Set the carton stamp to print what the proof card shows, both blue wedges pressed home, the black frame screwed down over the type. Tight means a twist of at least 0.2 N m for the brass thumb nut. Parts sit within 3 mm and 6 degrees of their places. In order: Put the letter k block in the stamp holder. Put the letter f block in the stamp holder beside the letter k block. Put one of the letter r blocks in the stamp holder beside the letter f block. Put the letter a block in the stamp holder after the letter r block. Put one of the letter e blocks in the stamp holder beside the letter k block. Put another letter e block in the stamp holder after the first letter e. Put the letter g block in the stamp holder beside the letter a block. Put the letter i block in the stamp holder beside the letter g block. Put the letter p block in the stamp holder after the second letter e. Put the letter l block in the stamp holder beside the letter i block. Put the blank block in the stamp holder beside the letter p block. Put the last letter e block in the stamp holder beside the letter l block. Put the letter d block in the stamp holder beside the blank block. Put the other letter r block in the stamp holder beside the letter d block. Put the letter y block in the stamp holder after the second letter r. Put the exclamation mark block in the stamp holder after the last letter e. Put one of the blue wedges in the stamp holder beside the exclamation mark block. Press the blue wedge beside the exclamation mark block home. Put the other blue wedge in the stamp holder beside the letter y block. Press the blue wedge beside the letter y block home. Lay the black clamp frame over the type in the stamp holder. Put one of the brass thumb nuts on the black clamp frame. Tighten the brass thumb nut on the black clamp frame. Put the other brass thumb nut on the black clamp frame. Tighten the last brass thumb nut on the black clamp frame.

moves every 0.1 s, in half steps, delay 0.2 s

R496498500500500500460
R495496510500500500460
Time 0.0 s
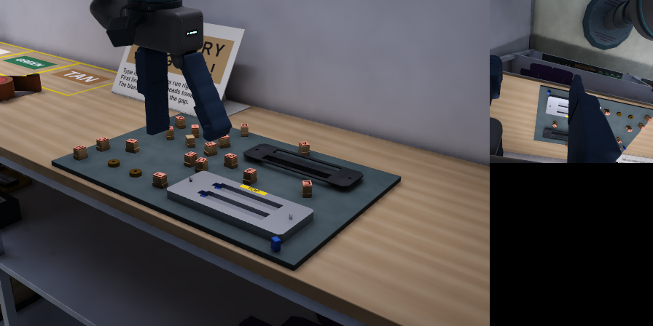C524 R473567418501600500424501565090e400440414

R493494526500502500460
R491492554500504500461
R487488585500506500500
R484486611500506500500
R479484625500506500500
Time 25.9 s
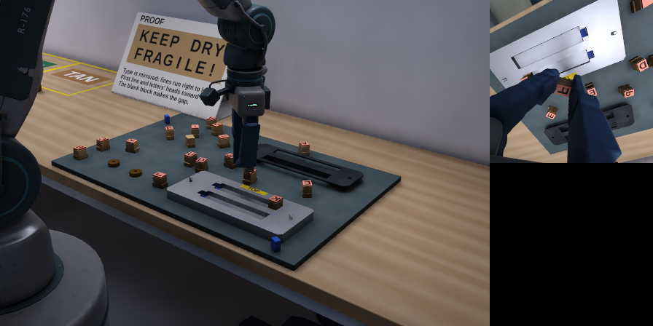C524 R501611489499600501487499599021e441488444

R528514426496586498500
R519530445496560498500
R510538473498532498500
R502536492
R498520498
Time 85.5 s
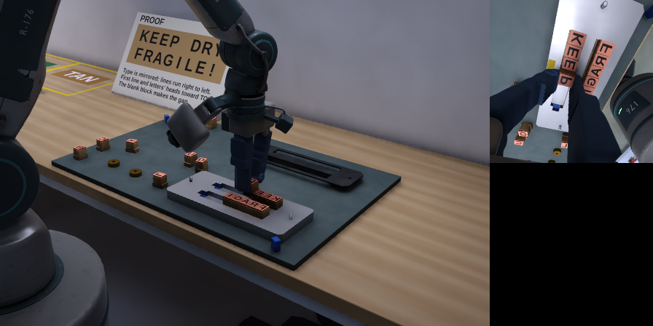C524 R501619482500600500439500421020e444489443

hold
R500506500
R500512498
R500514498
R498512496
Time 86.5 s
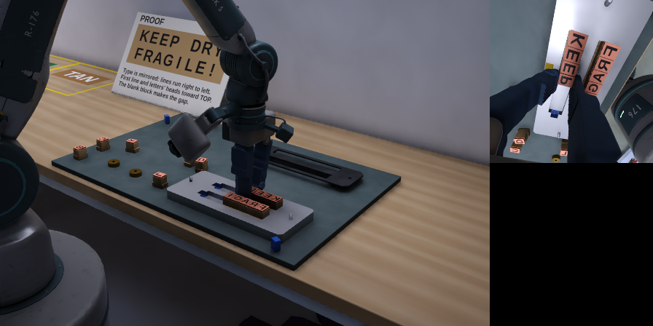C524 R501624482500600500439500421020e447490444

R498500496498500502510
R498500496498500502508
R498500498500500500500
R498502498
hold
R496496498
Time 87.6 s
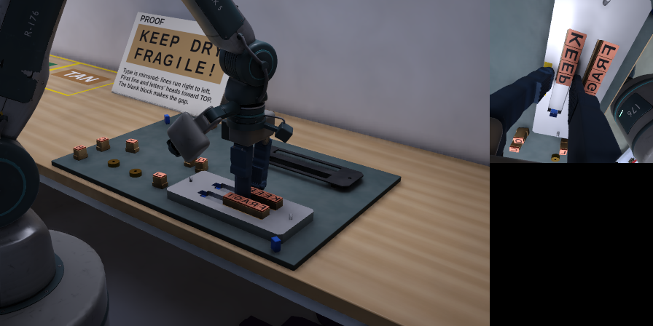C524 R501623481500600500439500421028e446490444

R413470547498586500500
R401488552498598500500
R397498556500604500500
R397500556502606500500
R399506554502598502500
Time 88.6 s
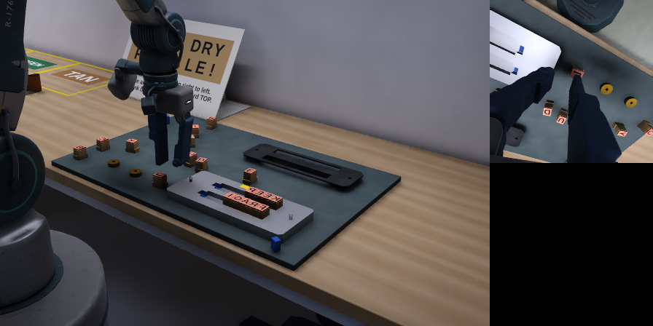C524 R460617505501600499413501549028e426485447

hold
hold
hold
hold
hold
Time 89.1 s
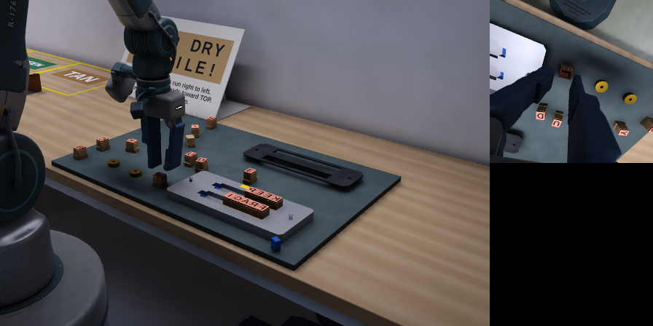C524 R457619507500600500416500554028e426486449

R500500496
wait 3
R498508500
R498522500
R498530500
R498526498
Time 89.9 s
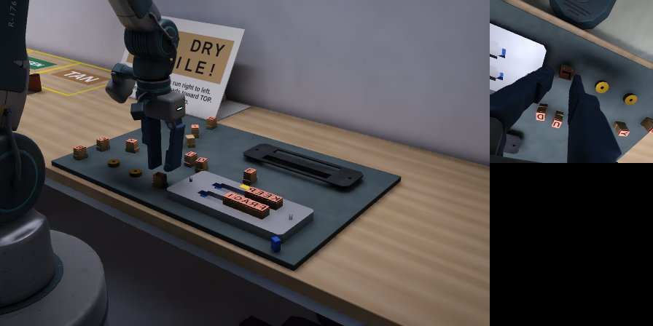C524 R457620506500600500416500554028e426486450

R500516498
hold
hold
R500498496500498500472
hold
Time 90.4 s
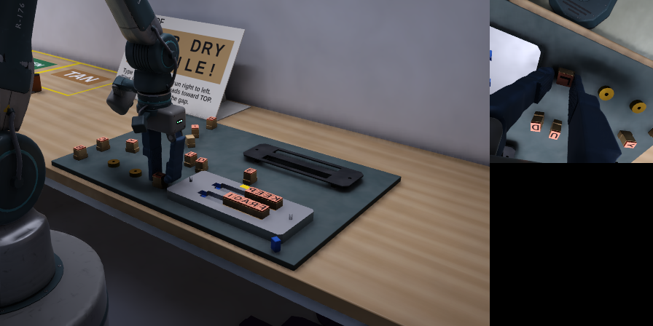C524 R457626507500600500416500553028e429488454

R500498498
hold
hold
hold
R498482498
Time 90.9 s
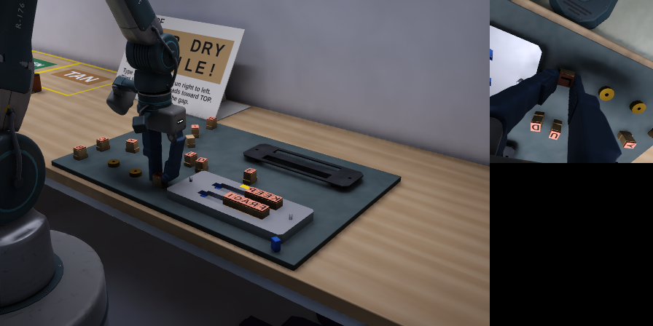C524 R457626506500600500415500553021e429488454

R500464496
R507440490500488500500
R519426481500472500500
R542444460500442500500
R563476444500414500500
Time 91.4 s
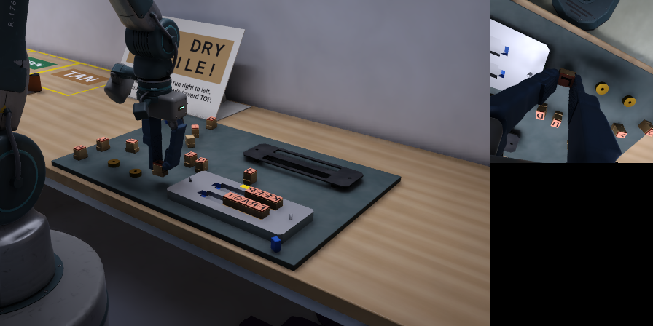C524 R458617505500600500412500547021e426486448

R574496434500400500500
R576500432500398500500
R574500432500398498500
R570500436498402498500
R559510445498416498500
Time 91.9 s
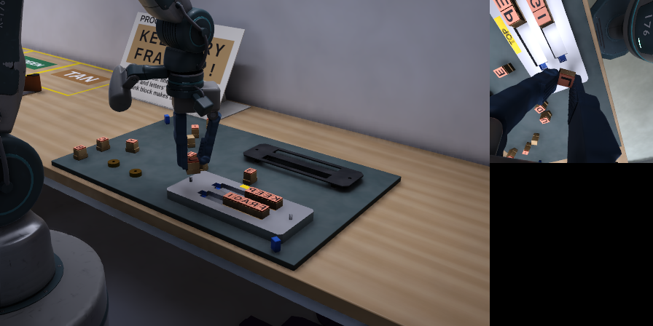C524 R475612490499600501405499467021e427483439

R547522457498436498500
R525530475498464498500
R507530490
R498520498
hold
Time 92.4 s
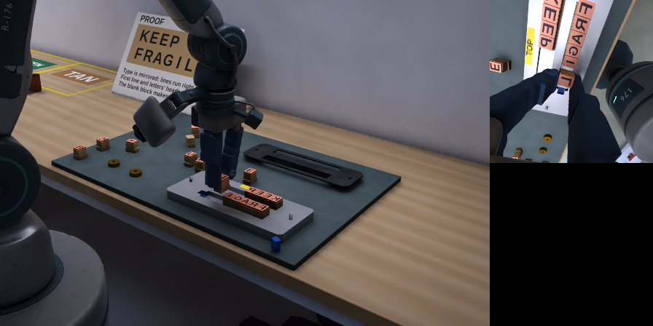C524 R487617479499600500439500421021e434485438

hold
hold
R500504498
R500512498
R500516496
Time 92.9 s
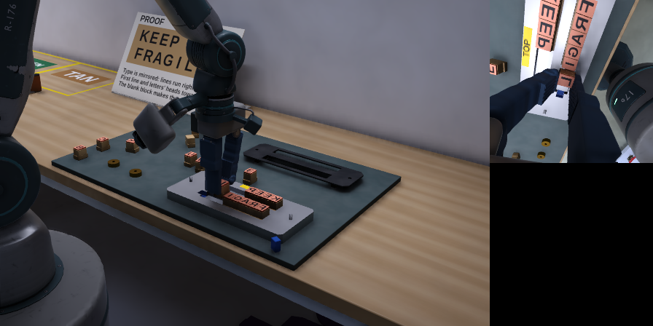C524 R487619479500600500439500421021e436485439

R500514496
R498512496
R498510496
R498506496
hold
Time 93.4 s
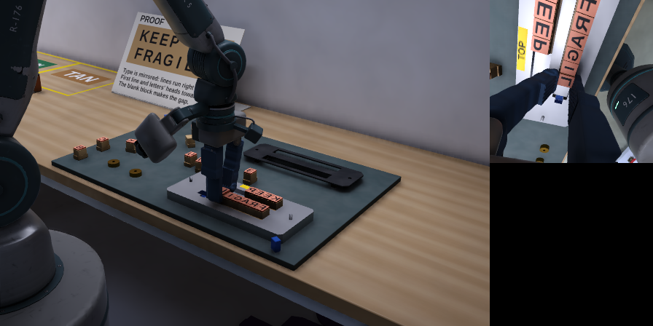C524 R488623479500600500439500421021e438486441

hold
R498500496500500500510
R498500496500500500507
hold
hold
R498498500
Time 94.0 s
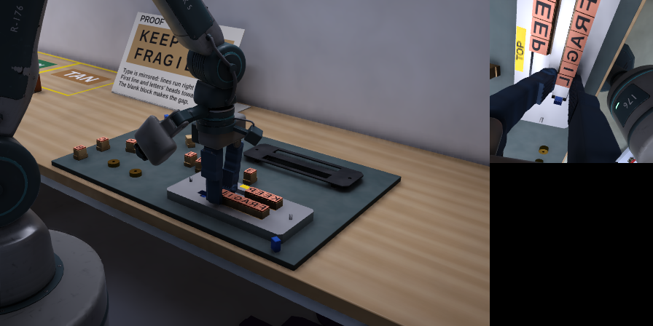C524 R488624478500600500439500421031e439487441

R496496500
R494492498
R496482498
R498468504500504500500
R495450526500520500500
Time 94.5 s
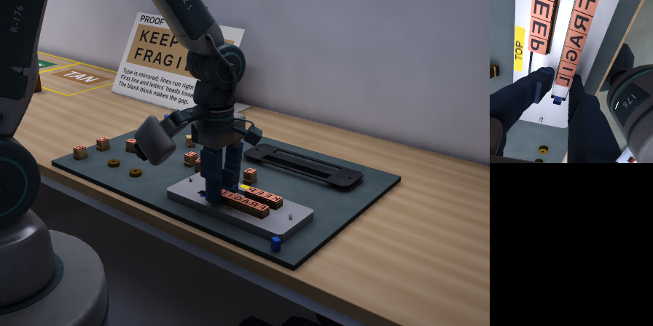C524 R487624478500600500439500421028e438486441

R487442553500540500500
R479460583500564500500
R474484605500582500500
R473498617500590500500
R473500619500590500500
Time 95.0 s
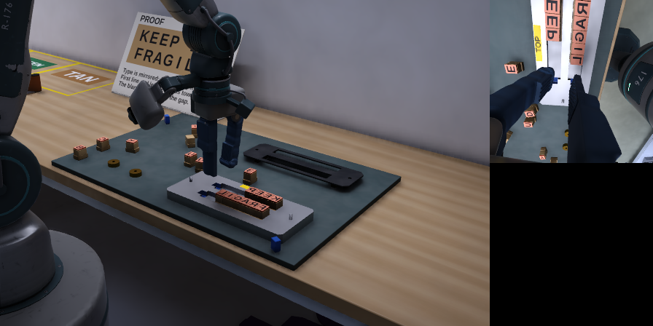C524 R485613489500600500419500442028e433485441

R473500617502590500500
R471500617502590500500
R471500617502590500500
R473500619502590500500
R473500617502590500500
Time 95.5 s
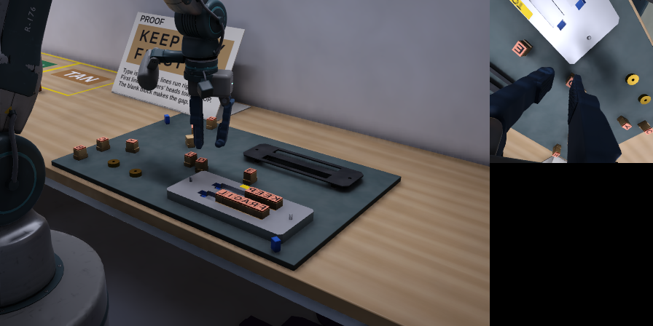C524 R478613520500600499402501521028e436491458

R473502615502588500500
R476514607502580498500
R481528591502566498500
R486532561504544500500
R492526534504524500500
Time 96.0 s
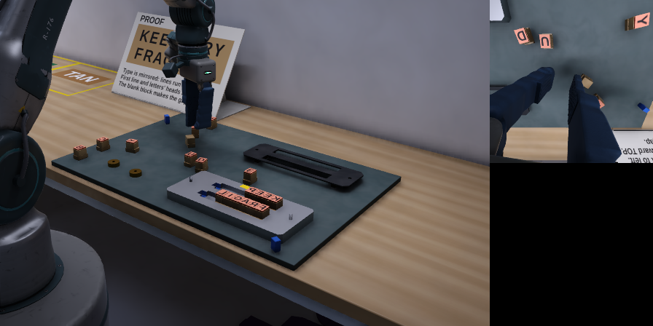C524 R472614551500600498448501586028e437502477

R497512512
R500504502502502500500
hold
R500498498
R500498498
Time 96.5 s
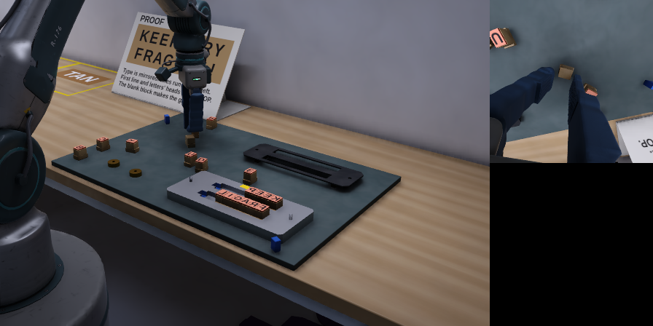C524 R470619560500600500469500595028e437508484

R500508498
R502520498
R502528498
R500526496
R500516496
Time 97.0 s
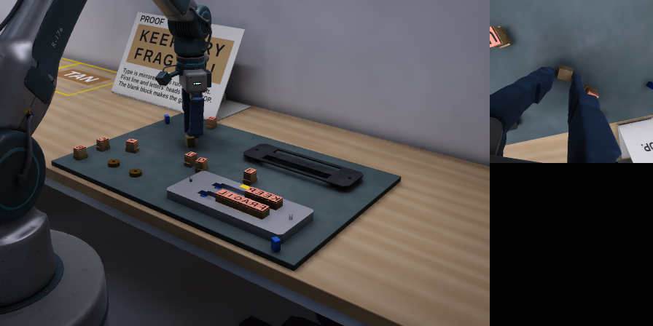C524 R470623561500600500468500595028e438509485

R500506494
R500502494
R500502496
R500502498
R500500498500500500473
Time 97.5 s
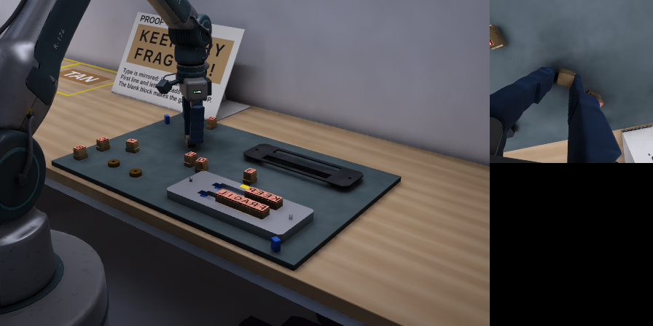C524 R470627560500600500468500595028e438510486

hold
hold
hold
hold
hold
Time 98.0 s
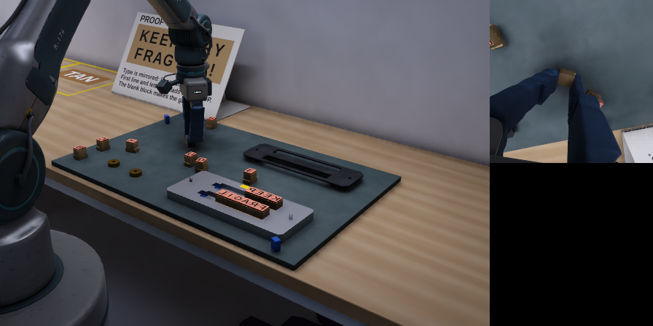C524 R470627560500600500468500595021e438511486

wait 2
R500484498
R500462496500498500500
R505428482500488500500
R512410465500472500500
R526432427502442500500
R538470392500416502500
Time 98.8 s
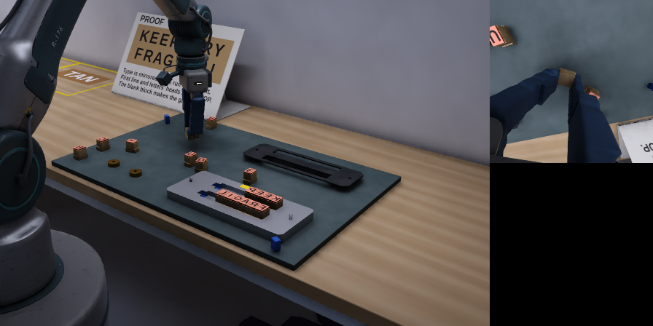C524 R470619559500600500465500594021e437507483

R545492376500402502500
R545496374500400500500
R545498374498400500500
R545498374498398500500
R545500374498398500500
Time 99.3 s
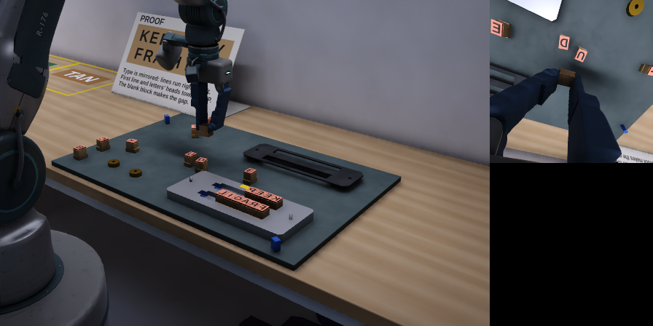C524 R480610533500600502411499545021e438494464

R545498374498398498500
R543498376498400498500
R541502382498404500500
R534516404498424500500
R526530433498448498500
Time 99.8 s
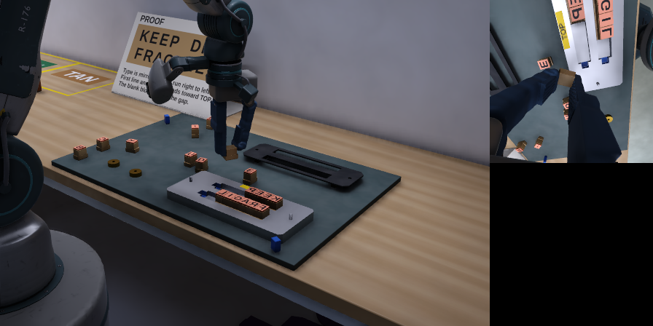C524 R492610500500600501411500454021e438488446

R512538465496472498500
R503538488
R500522500
R498506500
hold
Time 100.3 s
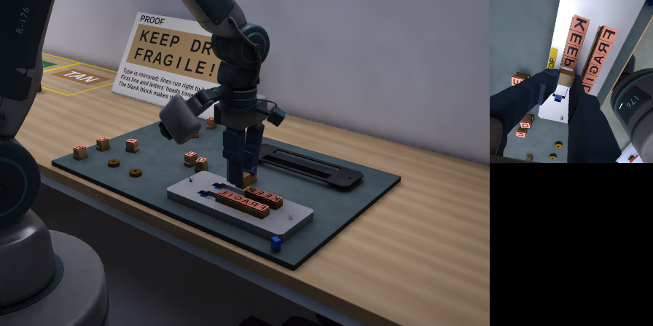C524 R497618485500600500439500421021e442488443

hold
R500506498
R500512498
R500516498502500500500
R500514496
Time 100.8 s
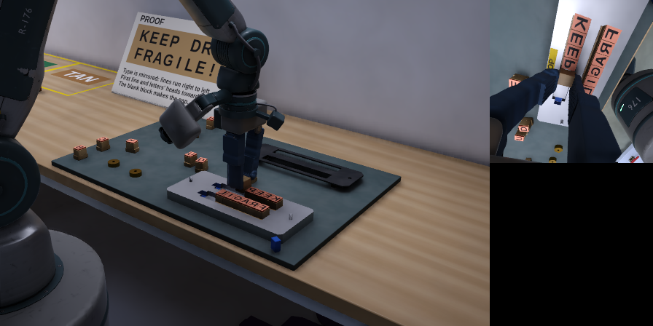C524 R497620485500600500439500421021e443489444

R498512494
R498510496
R498508496
hold
hold
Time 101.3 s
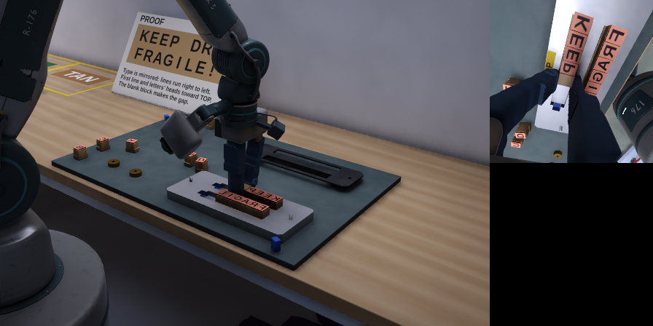C524 R498624484500600501439501421021e445490445

hold
R498498496498500500510
R498498496498500500508
hold
hold
R498496500
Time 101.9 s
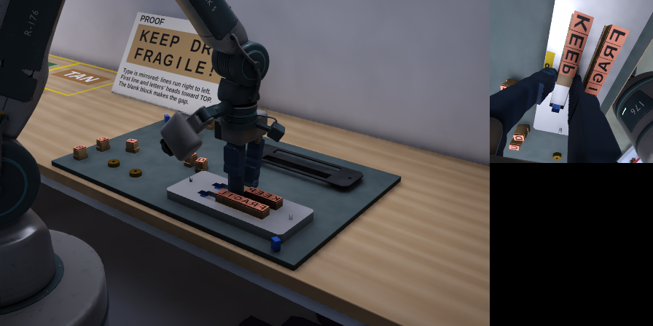C524 R497624484500600500439500421030e445490445

R496496500
R496488500
R496476500
R503464516
R511460545
R520472571500498500500
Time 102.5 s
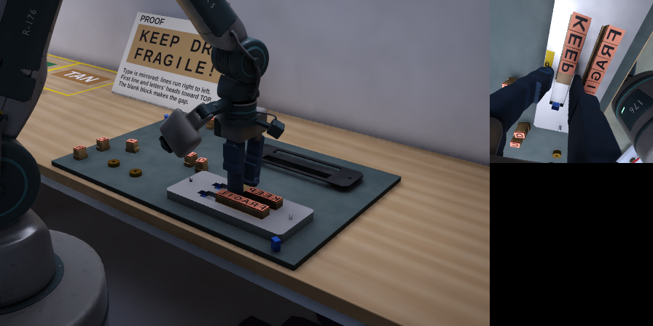C524 R497622484500600500439500421029e444489444

R525494586
R522510577
R513514553502498500500
R505510524
R502504508
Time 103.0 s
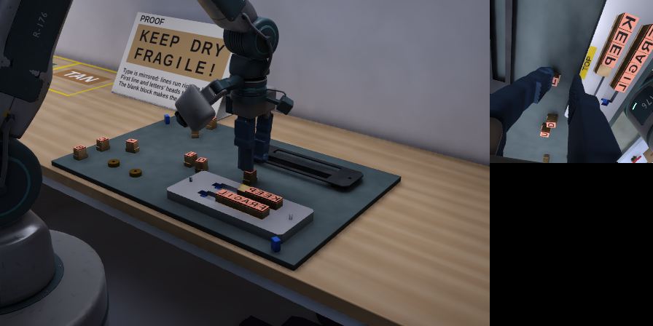C524 R503618501500600499439499421029e447493453

hold
hold
hold
R498510498
R498522498
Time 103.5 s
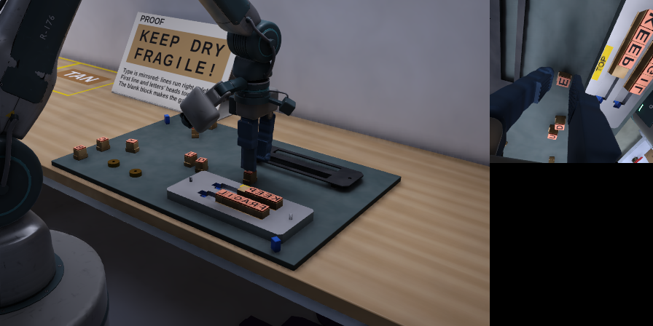C524 R504619505500600500440500420029e449495455

R498530498
R498528500
R498516500
hold
hold
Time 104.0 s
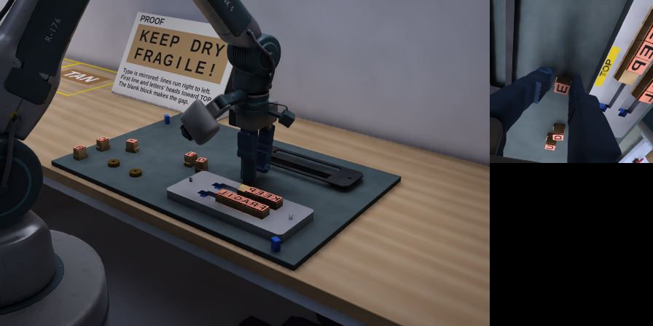C524 R504626505500600500440500420029e451497457

R498498500500500500472
hold
hold
hold
hold
hold
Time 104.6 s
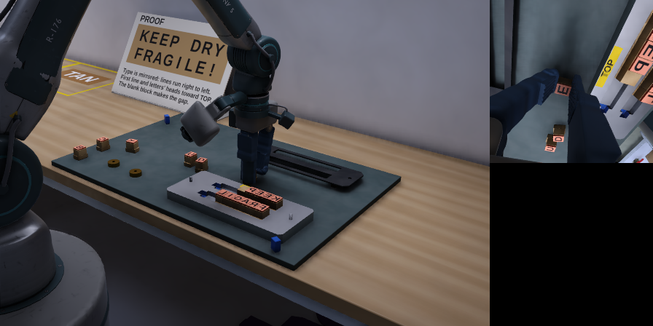C524 R504626505500600500440500420021e452497458

R500482498
R498464498500502500500
R494444494500522500500
R489436489500546500500
R485452483498572500500
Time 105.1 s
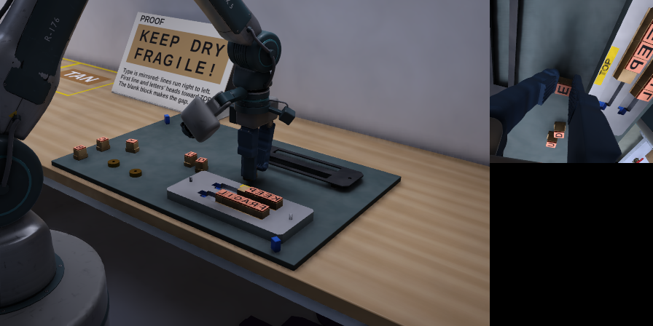C524 R504623505500600500439500420021e450496456

R481476481498592500500
R479492479500602500500
R479496479500604500500
R479498477500604500500
R479498477500604500500
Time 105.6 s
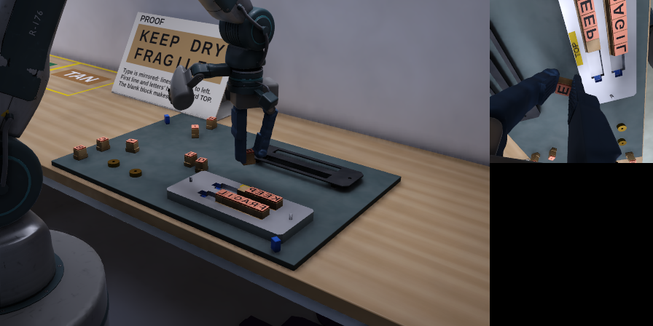C524 R500613501500600500403500478021e444491450

R479498477500604500500
R477498477500604500500
R477498479500604500500
R479496479498606500500
R479498477498606500500
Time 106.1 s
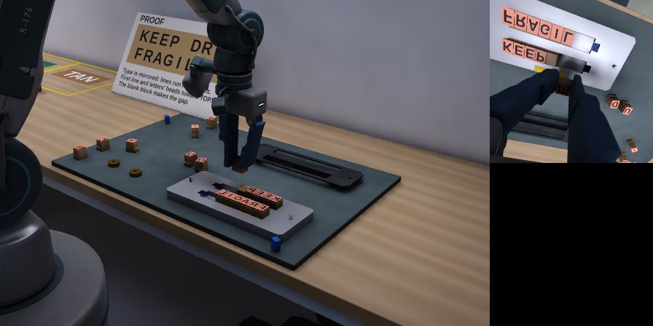C524 R495614495500600500427500568021e440488446

R479498477498604498500
R479500477500602498500
R479500479500596500500
R483504483498582500500
R487512485498564500500
